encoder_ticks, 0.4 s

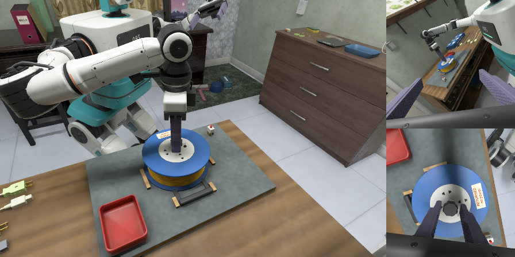R joints 102 54 -83 91 -82 107 -167, 480 -315 894, 0 0 -100, -43 90 0, 42. L joints -2 73 40 109 -29 87 -72, 323 271 1068, 12 -96 -26, -91 0 -42, 128. Torso joints 194. Base. Camera 676 -695 1282, -29 73 -62, 92 40 4
3209,2661,1108,3084,1113,3261,152,42,2025,2881,2503,3292,1721,3033,1225,128,194,0,0,2048

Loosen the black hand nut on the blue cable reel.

3210,2660,1106,3084,1111,3260,356,42,2025,2881,2503,3292,1721,3033,1225,128,194,0,0,2048
